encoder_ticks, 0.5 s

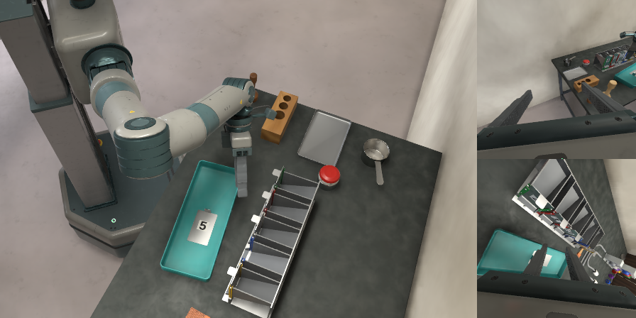R joints 0 121 -5 137 90 -93 -122, 326 -566 957, -12 -55 -83, -17 -81 56, 47. L joints 72 35 -34 120 -99 78 18, 600 53 1122, 43 -75 -50, -86 -51 3, 128. Torso joints 574. Camera 102 -1121 2051, 19 50 -85, 95 -32 3
2046,3428,1994,3612,3072,992,659,47,2872,2447,1658,3414,926,2940,2247,128,574

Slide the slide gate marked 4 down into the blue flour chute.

2166,3356,1995,3667,2905,1046,999,58,2873,2447,1658,3414,926,2941,2248,128,573
